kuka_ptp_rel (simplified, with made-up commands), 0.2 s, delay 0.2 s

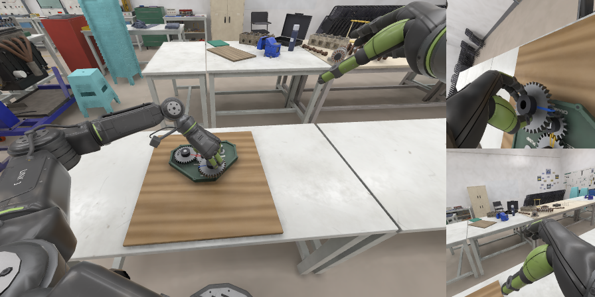R joints 97 38 -53 126 46 -92 108, 478 -67 479, 57 58 -58, 82 -41 39, 96, tips 15 -12 123, 21 106 124, 4 106 125, -13 107 122, -28 104 102. L joints 74 57 -77 96 116 -67 -89, 475 198 114, 30 -13 -94, 39 92 0, 31, tips 16 -23 124, 25 -70 126, 6 -68 125, -10 -41 56, -22 -42 51. Torso joints 392. Base. Camera 102 28 565, 68 23 -69, 32 -95 0

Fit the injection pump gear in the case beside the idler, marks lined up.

R: PTP_REL {A1 0.11, A2 -0.03, A3 0.04, A4 0.01, A5 0.08, A6 -0.09, A7 0.01}
L: PTP_REL {A1 1.46, A2 -5.39, A3 -0.18, A4 -9.69, A5 -2.66, A6 2.12, A7 4.00}
L: GRIP(16.3)
